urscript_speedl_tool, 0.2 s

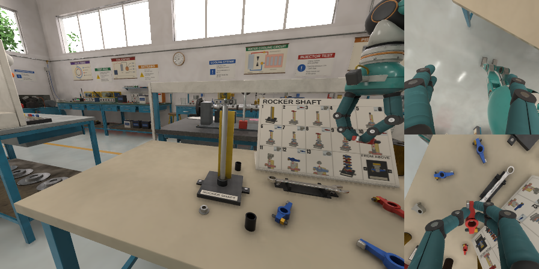R 354 88 331, -5 100 -5, -38 2 93, 5, tips 0 -11 145, 12 10 146, -12 12 147. L -366 -61 102, -1 100 0, 100 1 7, 126, tips 0 75 145, 12 -74 147, -12 -74 147. Base. Head 5 15. Camera 282, 0 26 97, 100 0 0

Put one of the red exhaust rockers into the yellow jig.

speedl(in_tool([0.119, 0.094, -0.101, -0.10, 0.03, -1.67]), a=5) # right
rq_move(255) # right
set_thumb([0.000, 0.000, 0.000]) # right
set_index([0.000, 0.000, 0.000]) # right
set_middle([0.000, 0.000, 0.000]) # right
speedl(in_tool([0.000, 0.000, 0.000, 0.00, 0.00, 0.00]), a=5) # left
rq_move(0) # left
set_thumb([0.000, 0.000, 0.000]) # left
set_index([0.000, 0.000, 0.000]) # left
set_middle([0.000, 0.000, 0.000]) # left
set_base([0.000, 0.000, 0.00])
set_head([0.00, 0.00])
